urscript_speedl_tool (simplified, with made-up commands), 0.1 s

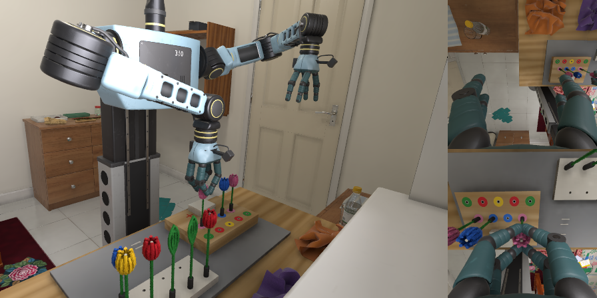R -34 305 684, 1 100 0, -65 0 -76, 0, tips 19 -6 130, 19 4 130, -19 4 130, -19 -6 131. L 265 60 918, 0 100 0, -65 0 -76, 112, tips 19 66 131, 19 -66 131, -19 -66 131, -19 66 131. Base. Camera 465, 2 27 96, 100 -7 0

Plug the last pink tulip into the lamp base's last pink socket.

right: speedl(in_tool([0.000, 0.000, 0.000, 0.00, 0.00, 0.00]), a=5)
right: rq_move(205)
right: set_thumb([0.000, -0.022, 0.008])
right: set_index([0.000, 0.029, 0.005])
right: set_middle([0.000, 0.025, 0.006])
right: set_ring([0.000, -0.025, 0.005])
left: speedl(in_tool([0.000, 0.000, 0.000, 0.00, 0.00, 0.00]), a=5)
left: rq_move(0)
left: set_thumb([0.000, 0.000, 0.000])
left: set_index([0.000, 0.000, 0.000])
left: set_middle([0.000, 0.000, 0.000])
left: set_ring([0.000, 0.000, 0.000])
set_base([0.000, 0.000, 0.00])
